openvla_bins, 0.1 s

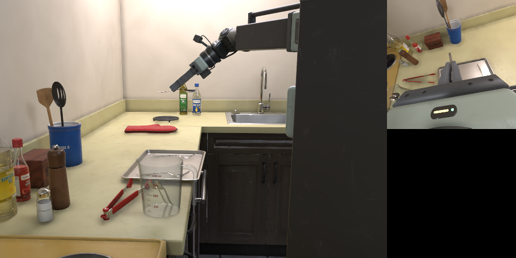R -69 -149 1278, -76 61 20, 10 -19 98, 5. Camera 410, 0 -98 -19

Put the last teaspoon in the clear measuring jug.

126 130 123 120 132 128 1
